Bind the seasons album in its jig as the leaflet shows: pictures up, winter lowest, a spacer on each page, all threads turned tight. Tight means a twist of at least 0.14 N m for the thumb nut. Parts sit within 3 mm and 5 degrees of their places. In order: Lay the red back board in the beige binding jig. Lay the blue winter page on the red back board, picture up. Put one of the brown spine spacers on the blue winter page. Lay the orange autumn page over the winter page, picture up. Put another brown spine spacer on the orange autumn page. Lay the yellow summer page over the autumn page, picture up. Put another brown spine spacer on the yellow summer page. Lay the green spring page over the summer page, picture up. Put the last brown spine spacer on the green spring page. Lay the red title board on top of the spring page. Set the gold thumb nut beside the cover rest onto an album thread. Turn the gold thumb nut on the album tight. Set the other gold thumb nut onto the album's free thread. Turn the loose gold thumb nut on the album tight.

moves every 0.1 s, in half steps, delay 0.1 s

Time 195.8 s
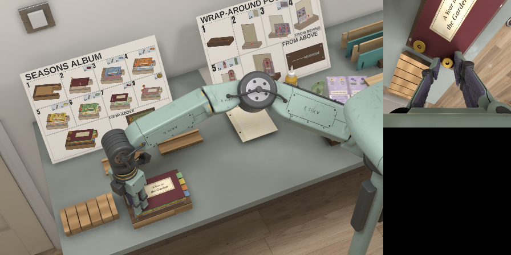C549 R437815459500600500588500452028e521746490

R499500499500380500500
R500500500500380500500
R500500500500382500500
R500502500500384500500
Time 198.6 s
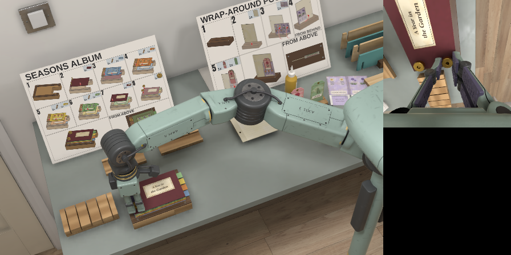C549 R436815459500600500517500401020e519760496

R500500500500500500492
hold
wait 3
R500500500500548500500
R501500499500596500500e501486499
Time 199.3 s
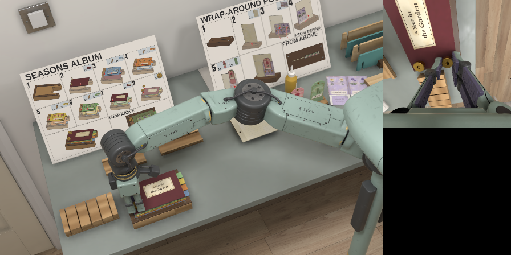C549 R436815459500600500505500400020e519760496

R501500499500618500500
R501500499500616500500
R500500500500618500500
R500500500500618500500
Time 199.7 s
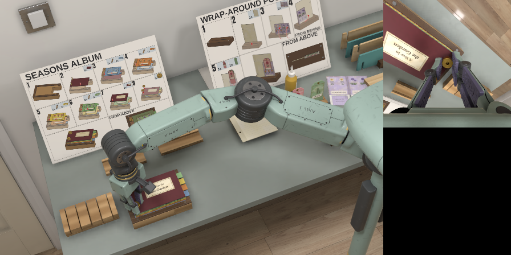C549 R437816459500600500428500430020e520757495

R500500500500620500500
R500500500500618500500
R500500500500620500500
R500500500500622500500
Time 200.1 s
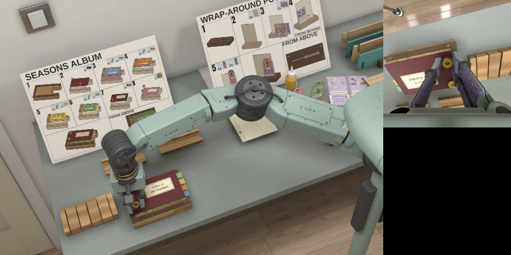C549 R437816459500600500401500510020e520756495

R500500500500618500500
R500500500500620500500
R500500500500618500500
R500500500500618500500e502484493
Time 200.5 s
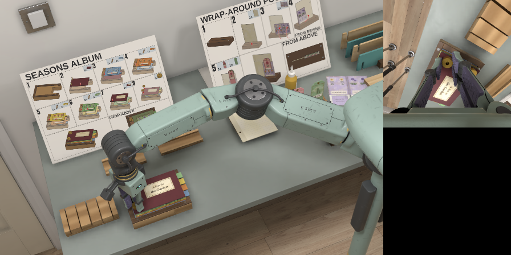C549 R437816459500600500443500582020e520754494

R500500500500616500500
R500500500500620500500
R500500500500620500500
R500500500500618500500
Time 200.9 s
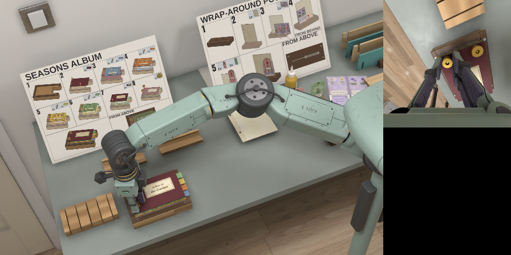C549 R437816459500600500525500597020e520751493

R500500500500618500500
R500500500500616500500
R500500500500618500500
R500500500500622500500
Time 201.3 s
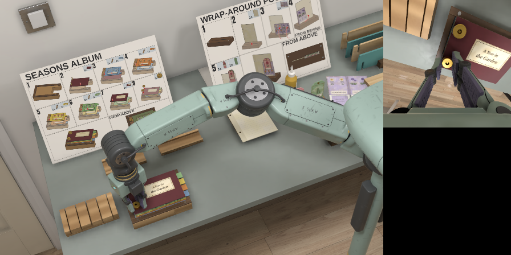C549 R436816459500600500589500545020e521749492

R500500500500620500500
R500500500500620500500e505482490
R500500500500618500500
R500500500500610500510
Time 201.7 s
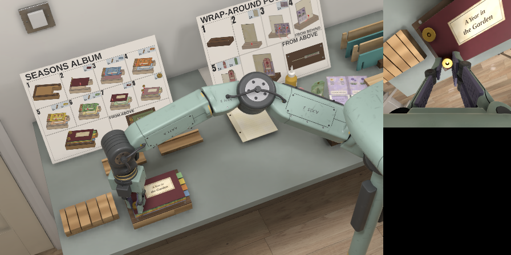C549 R436816459500600500592500460020e521746490

R500500500500570500508
R500500500500526500500
hold
R500500500500492500500
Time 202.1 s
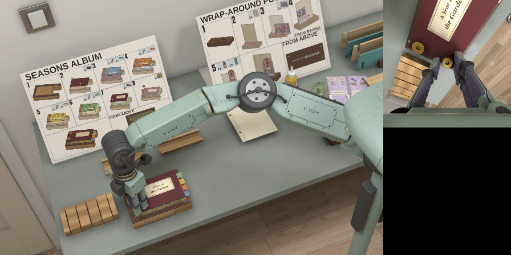C549 R436816459500600500575500434028e521745489

R500500500500452500500
R501500501500408500500
R500500500500388500500
R500500500500382500500
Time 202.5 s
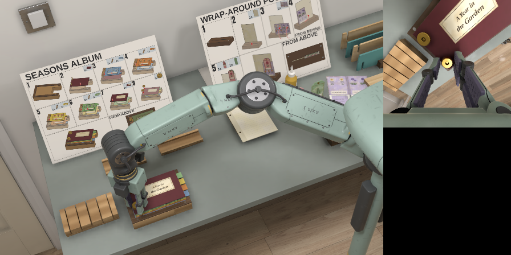C549 R436816459500600500598500482028e521747491

R500502500500380500500
R500500500500382500500
R500500500500382500500
R500500500500384500500
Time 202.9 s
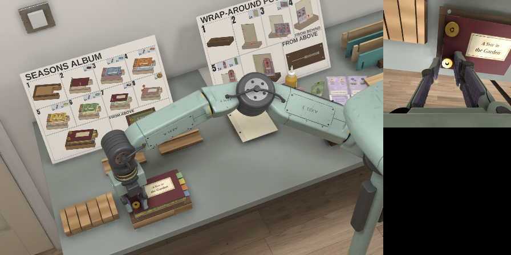C549 R437816459500600500577500563028e520750492

R500500500500382500500e501506504
R500500500500380500500
R500500500500380500500
R500502500500380500500
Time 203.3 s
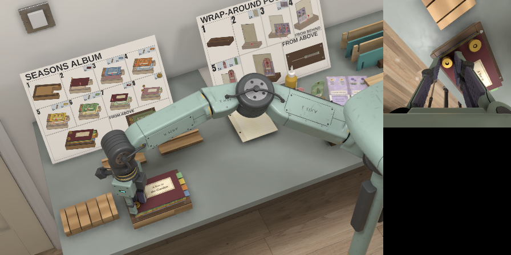C549 R437816459500600500501500600028e520752493

R500500500500384500500
R500500500500382500500
R500500500500382500500
R500500500500380500500
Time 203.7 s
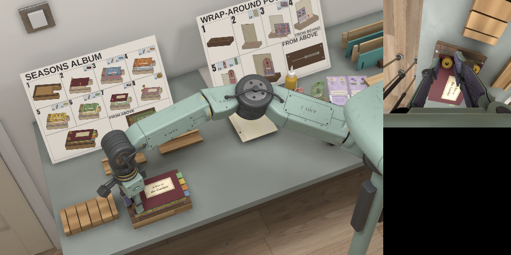C549 R437816459500600500425500567028e520755494

R500500500500382500500
R501502499500380500500
R500502500500380500500
R500500500500382500500
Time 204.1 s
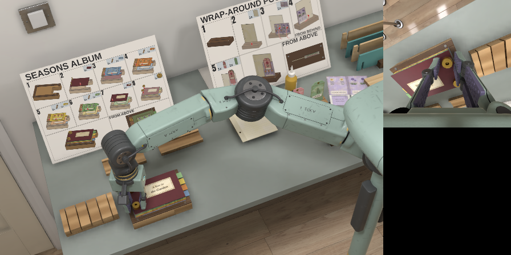C549 R437816459500600500401500487028e520757495

R500498500500382500500
R500500500500382500500
R500500500500382500500
R500500503500380500500
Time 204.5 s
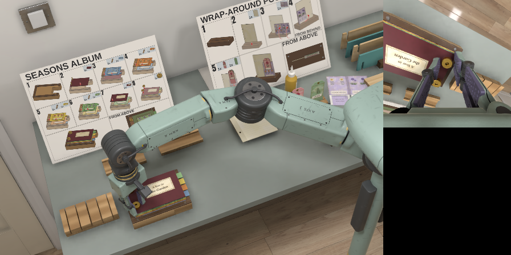C549 R437816459500600500445500417028e519759496

R501500501500380500500
R500500500500388500485
R499500499501428501500
hold
